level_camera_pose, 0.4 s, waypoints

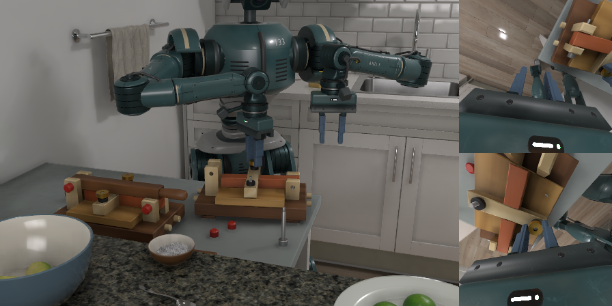R 61 432 1256, 0 100 0, -47 0 88, 27. L 259 375 1258, 0 100 0, -99 0 10, 35. Base. Camera 543, 0 31 95, 100 1 0
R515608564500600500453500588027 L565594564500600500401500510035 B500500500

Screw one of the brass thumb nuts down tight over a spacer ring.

R515609564500600500458500591000
